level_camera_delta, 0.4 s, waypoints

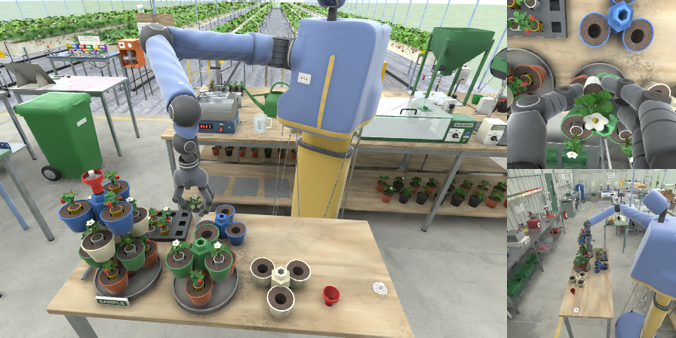R -201 628 714, 0 100 1, 100 0 -3, 23, tips 0 -23 177, 15 23 178, -15 23 178. Base. Camera 895, 0 54 84, 100 -1 0

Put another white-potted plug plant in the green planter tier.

R540505462499504500486t500505499i500495498m500496500 B500500500
